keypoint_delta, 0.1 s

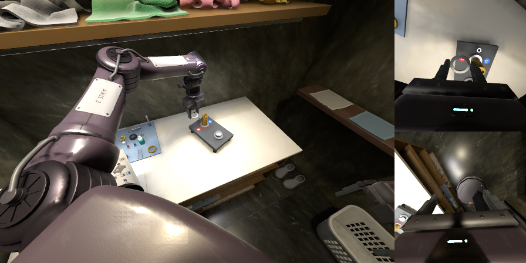R 407 395 42, 0 100 0, 3 0 -100, 110. L -22 511 560, -1 100 0, 73 1 69, 50. Base. Camera 689, 0 77 64, 100 0 0

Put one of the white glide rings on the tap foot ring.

R501500500 L545500513493500493506500507 B500500500
